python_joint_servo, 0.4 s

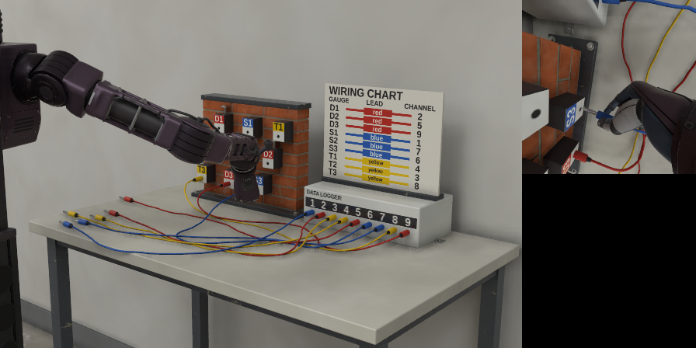R joints 30 61 -37 74 78 -48 136, 559 -398 69, 78 50 -37, -18 -39 -91, 3, tips 14 29 105, 13 50 105, 5 38 52, -8 37 47, -18 35 43. Torso joints 720. Base. Camera -1294 -1157 561, 91 35 -22, 36 -93 0
arm.servo_j([0.529, 1.057, -0.654, 1.288, 1.355, -0.845, 2.380])
arm.gripper.move(0.003)
arm.move_thumb(0.014, 0.029, 0.105)
arm.move_index(0.013, 0.050, 0.105)
arm.move_middle(0.005, 0.038, 0.052)
arm.move_ring(-0.008, 0.037, 0.047)
arm.move_little(-0.018, 0.035, 0.043)
torso.move(0.720)
base.move(0.000, 0.000, 0.000)

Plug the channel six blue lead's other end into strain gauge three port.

arm.servo_j([0.557, 1.035, -0.656, 1.248, 1.356, -0.859, 2.354])
arm.gripper.move(0.000)
arm.move_thumb(0.015, 0.037, 0.102)
arm.move_index(0.014, 0.042, 0.102)
arm.move_ring(-0.008, 0.036, 0.047)
